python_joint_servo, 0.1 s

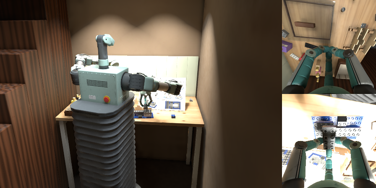R joints 69 33 -76 112 -148 122 132, 443 -127 97, 0 0 -100, 13 99 0, 32, tips 0 -25 147, 22 13 147, -18 10 146. L joints 100 37 -106 95 -112 94 -101, 530 203 169, 1 0 -100, -63 -77 0, 0, tips 0 8 146, 8 -3 147, -6 -4 147. Torso joints 410. Base. Camera -1144 -713 810, 87 34 -34, 36 -93 -1
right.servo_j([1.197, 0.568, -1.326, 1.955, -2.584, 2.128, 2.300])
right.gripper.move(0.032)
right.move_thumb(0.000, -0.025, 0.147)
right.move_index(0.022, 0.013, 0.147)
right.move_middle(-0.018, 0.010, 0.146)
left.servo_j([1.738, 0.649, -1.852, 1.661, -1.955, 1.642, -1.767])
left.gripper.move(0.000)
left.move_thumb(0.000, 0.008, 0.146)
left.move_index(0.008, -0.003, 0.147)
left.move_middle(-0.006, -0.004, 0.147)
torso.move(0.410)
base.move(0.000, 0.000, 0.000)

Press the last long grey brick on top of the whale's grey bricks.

right.servo_j([1.194, 0.567, -1.326, 1.953, -2.584, 2.125, 2.299])
right.gripper.move(0.017)
right.move_thumb(0.000, -0.022, 0.145)
right.move_index(0.019, 0.009, 0.145)
right.move_middle(-0.018, 0.010, 0.145)
left.move_thumb(0.000, 0.004, 0.145)
left.move_index(0.003, 0.001, 0.144)
left.move_middle(0.000, -0.001, 0.144)
